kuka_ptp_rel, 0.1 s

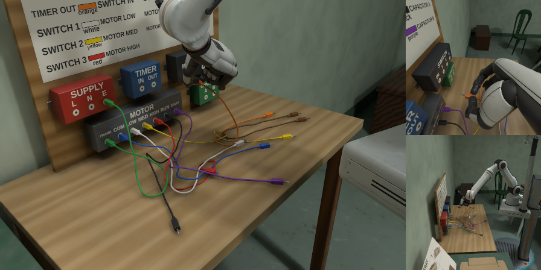R joints -42 32 103 143 -70 12, 627 259 169, 52 10 -85, 13 -99 -4, 0, tips 26 54 154, 28 81 157, 9 64 88, -14 61 79, -31 60 72. Torso joints 576. Base. Camera -189 637 497, 79 -37 -48, -44 -90 -4

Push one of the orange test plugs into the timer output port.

PTP_REL {A1 -1.12, A2 0.61, A3 -1.97, A4 -0.47, A5 -0.43, A6 -1.38}
GRIP(0.2)
